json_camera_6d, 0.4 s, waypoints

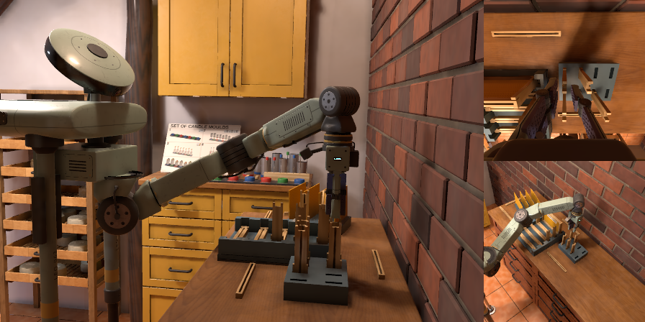R 216 110 1167, -1 99 12, -18 12 -98, 24. Base. Camera 411, 2 -99 -12
{"arm": {"position": [0.216, 0.110, 1.167], "rotation": [0.983, 0.035, -0.178, -0.181, 0.120, -0.976], "gripper": 0.024}, "base": [0.000, 0.000, 0.000]}

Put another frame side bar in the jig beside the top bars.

{"arm": {"position": [0.215, 0.191, 1.177], "rotation": [0.983, 0.035, -0.177, -0.180, 0.119, -0.976], "gripper": 0.024}, "base": [0.000, 0.000, 0.000]}
